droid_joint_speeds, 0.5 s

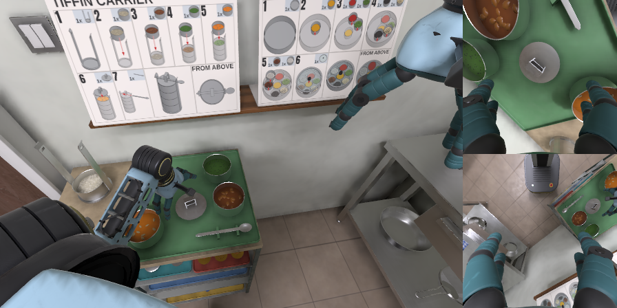R joints 137 16 -104 83 134 -97 -26, 411 -27 1306, 0 0 -100, 0 100 0, 112, tips 19 -66 131, 19 66 131, -19 66 131, -19 -66 131. L joints -18 16 21 127 19 -100 -4, 349 388 898, 22 9 -97, -97 -6 -22, 112, tips 18 75 126, 19 -75 126, -19 -75 126, -19 75 126. Torso joints 787. Base. Head 31 47. Camera 121 43 1487, 58 36 -73, 52 -85 0

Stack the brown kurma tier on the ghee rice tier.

[0.00, 0.00, 0.00, 0.00, 0.00, 0.00, 0.00, 0.00, 0.000, 0.000, 0.000, 0.000, 0.000, 0.000, 0.000, 0.000, 0.000, 0.000, 0.000, 0.000, 0.61, -0.10, -0.62, -0.44, -0.24, -0.10, 0.18, 0.00, 0.000, 0.000, 0.000, 0.000, 0.000, 0.000, 0.000, 0.000, 0.000, 0.000, 0.000, 0.000, 0.000, 0.000, 0.000, 0.000, 0.00, 0.00]
